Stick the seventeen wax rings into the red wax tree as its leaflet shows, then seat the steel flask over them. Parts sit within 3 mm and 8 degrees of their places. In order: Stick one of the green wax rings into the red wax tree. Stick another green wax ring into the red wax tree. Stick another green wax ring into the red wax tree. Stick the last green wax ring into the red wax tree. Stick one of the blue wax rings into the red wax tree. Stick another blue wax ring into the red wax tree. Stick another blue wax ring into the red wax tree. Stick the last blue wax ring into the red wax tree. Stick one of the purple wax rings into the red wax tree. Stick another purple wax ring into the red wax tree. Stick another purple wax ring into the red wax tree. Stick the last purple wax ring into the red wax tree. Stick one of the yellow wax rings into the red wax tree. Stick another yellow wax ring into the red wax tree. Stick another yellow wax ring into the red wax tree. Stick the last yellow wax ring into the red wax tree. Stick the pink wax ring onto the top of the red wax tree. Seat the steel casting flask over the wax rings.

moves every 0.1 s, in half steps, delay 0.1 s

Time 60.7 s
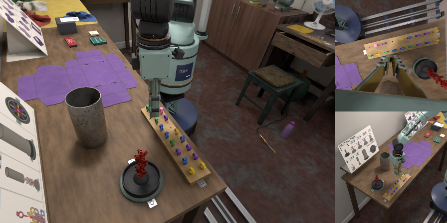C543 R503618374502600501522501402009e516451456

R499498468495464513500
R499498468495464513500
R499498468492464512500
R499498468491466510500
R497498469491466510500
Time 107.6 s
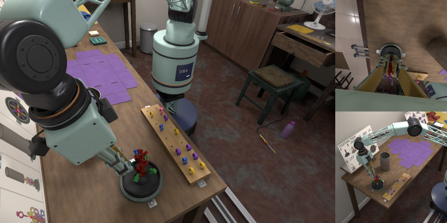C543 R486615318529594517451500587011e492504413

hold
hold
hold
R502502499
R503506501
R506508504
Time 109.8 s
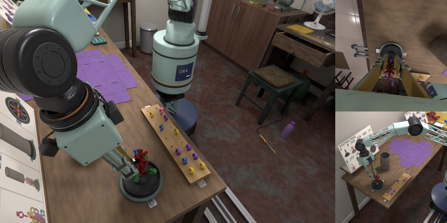C543 R487616319530594516451500587027e493503414

R471468484
R467470495499494503500
R462476512496484506500
R465482531493476510500
R475492544492470512500
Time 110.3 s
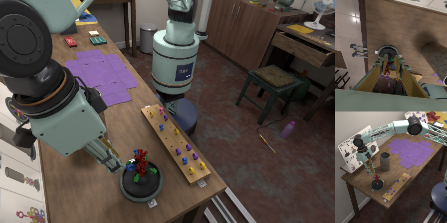C543 R478609320525595516442501581027e491500416

R493498549491468515500
R507500551489468516500
R516498552487466515500
R523498551487466515500
R527500547488468512500
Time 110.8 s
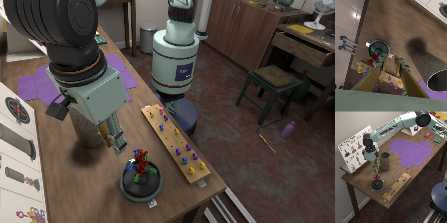C543 R480610334509599510420502559027e500478430

R529500546488468512500
R527500547487468510500
R532498547486468508500
R532500543485468506500
R532500543487468506500
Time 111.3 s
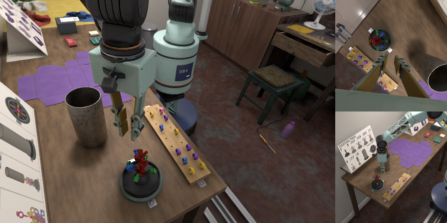C543 R488610346500600497405501532027e509460445

R533500545486468504500
R535502544486468502500
R533504545486468502500
R532506543485468500500
R532508543486468498500
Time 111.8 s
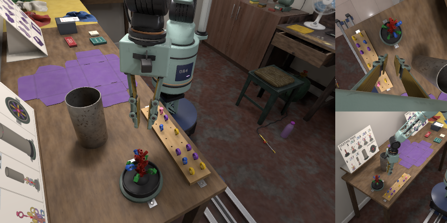C543 R497612358499598481400499501027e515448459

R532510543486468498500
R530512537488470497500
R525514533489474496500
R520516526491476495500
R519516524491478495500
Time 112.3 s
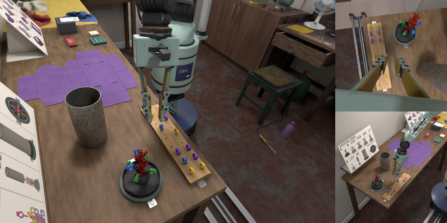C543 R505615368507595470403499474027e515443467

R515518520493480494500
R514520518493482494500
R514522516493482494500
R511526515493482494500
R507534512493482494500
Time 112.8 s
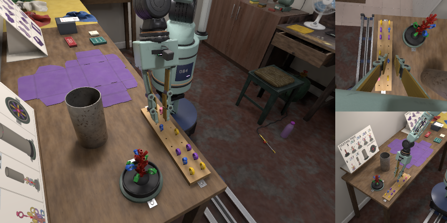C543 R509621373516592465409500458027e511444466

R508538508493484494500
R504542505
R501546502499496498500
R500534500
R500520500
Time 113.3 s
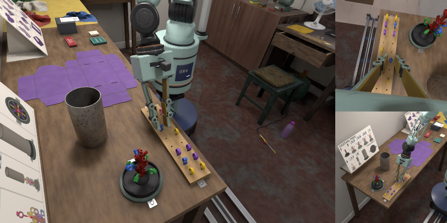C543 R510632374521591464413500451027e507451458

R501508502
hold
R500500500
hold
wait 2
R502500499
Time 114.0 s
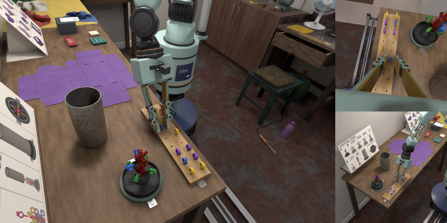C543 R510633374521591464413500451027e506451457

hold
hold
R500500500498500501473
hold
R500500500500500500500
hold
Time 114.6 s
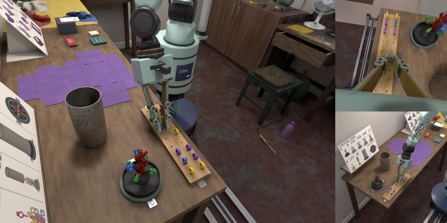C543 R510633374521590463413500451012e507451457

hold
R500488500
R500472500
R501462497503496501500
R502466490505490502500
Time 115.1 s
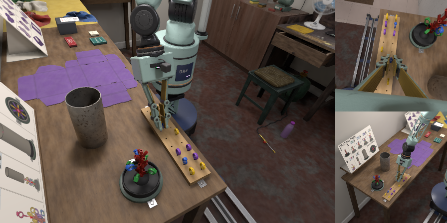C543 R510629374521591463413500451011e508448461

R501472488508484503500
R501476487509480505500
R500478485510476507500
R501484482510474509500
R499486478511470510500
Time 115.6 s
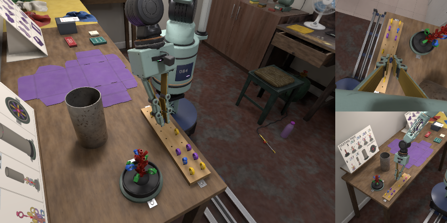C543 R510621370522594476425500434011e510448461

R500488476512466512500
R502488475511466515500
R501490473509468516500
R501488473509468516500
R503492472508466514500
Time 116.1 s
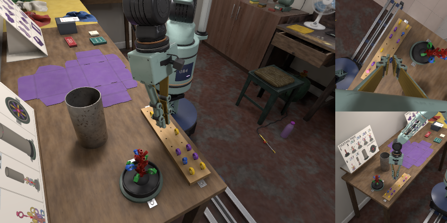C543 R510618364516598490447500415011e514452454

R504492474507466516500
R503492472505466517500
R503492472504466518500
R501496471501466517500
R503496472501468517500
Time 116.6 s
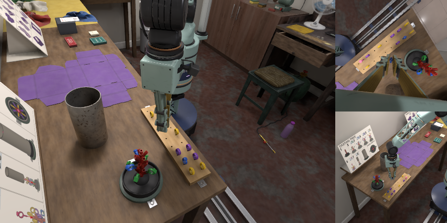C543 R511616356503600500478501402011e520457447

R502492471502468519500
R503494472500466520500
R501494471497466519500
R501496471497466519500
R501496471495466518500
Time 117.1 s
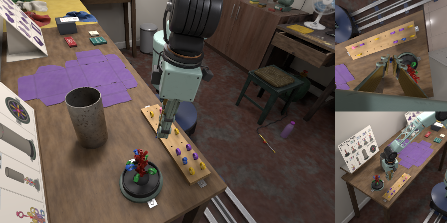C543 R511614348487599499510500401011e528459443

R502496471495466518500
R500492470493468518500
R500494461492468517500
R499496452493470514500
R493502450494478511500
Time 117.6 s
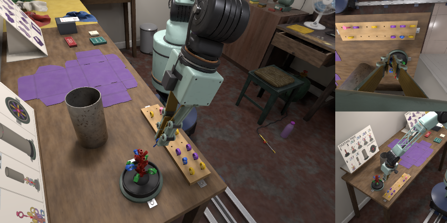C543 R511612339474596489541500409011e533461442

R489508455494486507500
R488512473495492504500
R490512487
R494506496
hold
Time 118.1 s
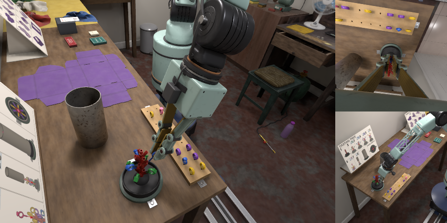C543 R508615331470594484549501413011e533464439

hold
hold
R497502499
R495506498
R492508497
